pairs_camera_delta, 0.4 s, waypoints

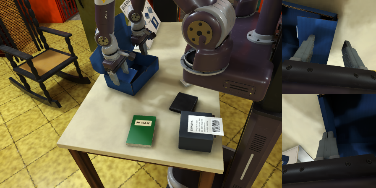R 17 -221 1076, 20 63 75, -52 72 -46, 0. L -89 -78 914, 20 62 76, -51 73 -46, 65. Base. Camera 634, -11 -75 -66

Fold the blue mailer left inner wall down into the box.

R: position x=+2 y=+5 z=+4 rotation rx=+0.0 ry=+0.1 rz=+0.0 grip=+5 | L: position x=+8 y=+9 z=+21 rotation rx=+4.9 ry=+1.7 rz=-2.9 grip=-9 | base forward=+0 left=+0 turn_left=+0.0
